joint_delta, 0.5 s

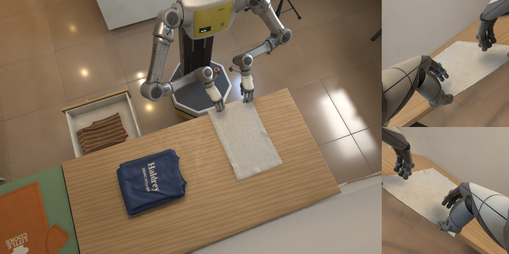R joints 50 42 -103 127 -15 -87 112, 475 -63 850, 28 9 -96, 95 9 29, 45, tips 14 20 134, 25 81 136, 7 82 135, -11 83 131. L joints 17 40 -68 128 -22 -76 79, 474 105 848, 27 -8 -96, -96 9 -28, 46, tips 14 -20 134, 25 -82 135, 7 -82 135, -12 -83 131. Torso joints 773. Base. Camera 1081 -469 2459, -31 11 -94, 33 94 0

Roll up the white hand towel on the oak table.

R452479442432316461541501t500500500i500500500m500500500r500500500 L433493477422274588588500t500500500i500500500m500500499r500500500 B500500500
